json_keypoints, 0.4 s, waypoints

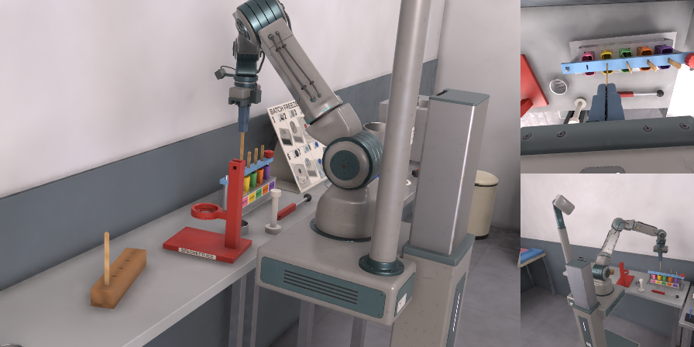R 513 -294 245, -1 0 -100, 6 -100 0, 1. Base. Camera -437 1356 701, 45 -84 -30, -87 -49 7
{"arm": {"points": [513.9, -294.0, 364.9, 512.1, -283.6, 244.9, 513.3, -304.4, 244.9]}, "base": [0.0, 0.0, 0.000]}

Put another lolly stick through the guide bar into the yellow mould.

{"arm": {"points": [513.0, -293.2, 323.9, 511.3, -283.2, 203.9, 512.4, -303.2, 203.9]}}
